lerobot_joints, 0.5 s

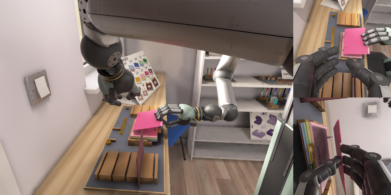R joints 8 22 -85 98 72 -7 17, 468 -9 96, 98 20 -2, 3 -1 100, 0, tips 0 -8 143, 23 4 146, 0 5 145, -23 4 146. L joints 72 48 -68 87 -70 24 130, 580 138 248, -1 -71 -70, -100 1 0, 12, tips 0 16 145, 23 -14 146, 0 -14 146, -23 -15 146. Torso joints 861. Base. Camera 473 642 455, 7 -92 -38, -100 -7 0
{"right_j1.pos": 8.4, "right_j2.pos": 22.0, "right_j3.pos": -84.8, "right_j4.pos": 98.2, "right_j5.pos": 71.5, "right_j6.pos": -7.1, "right_j7.pos": 16.6, "right_grip.pos": 0, "right_thumb_x.pos": 0.0, "right_thumb_y.pos": -8.2, "right_thumb_z.pos": 143.2, "right_index_x.pos": 23.0, "right_index_y.pos": 4.5, "right_index_z.pos": 145.7, "right_middle_x.pos": 0.0, "right_middle_y.pos": 4.6, "right_middle_z.pos": 145.1, "right_ring_x.pos": -23.0, "right_ring_y.pos": 3.8, "right_ring_z.pos": 146.2, "left_j1.pos": 72.3, "left_j2.pos": 48.2, "left_j3.pos": -68.2, "left_j4.pos": 87.3, "left_j5.pos": -69.9, "left_j6.pos": 23.9, "left_j7.pos": 129.8, "left_grip.pos": 10, "left_thumb_x.pos": 0.0, "left_thumb_y.pos": 15.7, "left_thumb_z.pos": 145.1, "left_index_x.pos": 23.0, "left_index_y.pos": -14.5, "left_index_z.pos": 146.2, "left_middle_x.pos": 0.0, "left_middle_y.pos": -14.1, "left_middle_z.pos": 146.1, "left_ring_x.pos": -23.0, "left_ring_y.pos": -14.7, "left_ring_z.pos": 146.5, "t1.pos": 861.1, "forward.pos": 0.0, "left.pos": 0.0, "turn_left.pos": 0.0}

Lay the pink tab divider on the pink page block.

{"right_j1.pos": 8.9, "right_j2.pos": 21.3, "right_j3.pos": -84.1, "right_j4.pos": 95.5, "right_j5.pos": 69.9, "right_j6.pos": -6.5, "right_j7.pos": 19.5, "right_grip.pos": 0, "right_thumb_x.pos": 0.0, "right_thumb_y.pos": 16.9, "right_thumb_z.pos": 127.2, "right_index_x.pos": 23.0, "right_index_y.pos": -11.2, "right_index_z.pos": 137.1, "right_middle_x.pos": 0.0, "right_middle_y.pos": -7.6, "right_middle_z.pos": 138.1, "right_ring_x.pos": -23.0, "right_ring_y.pos": -12.0, "right_ring_z.pos": 138.4, "left_j1.pos": 72.3, "left_j2.pos": 48.2, "left_j3.pos": -68.2, "left_j4.pos": 87.3, "left_j5.pos": -69.9, "left_j6.pos": 23.9, "left_j7.pos": 129.9, "left_grip.pos": 10, "left_thumb_x.pos": 0.0, "left_thumb_y.pos": 15.7, "left_thumb_z.pos": 145.2, "left_index_x.pos": 23.0, "left_index_y.pos": -14.5, "left_index_z.pos": 146.1, "left_middle_x.pos": 0.0, "left_middle_y.pos": -14.2, "left_middle_z.pos": 146.1, "left_ring_x.pos": -23.0, "left_ring_y.pos": -14.7, "left_ring_z.pos": 146.4, "t1.pos": 861.1, "forward.pos": 0.0, "left.pos": 0.1, "turn_left.pos": 0.0}
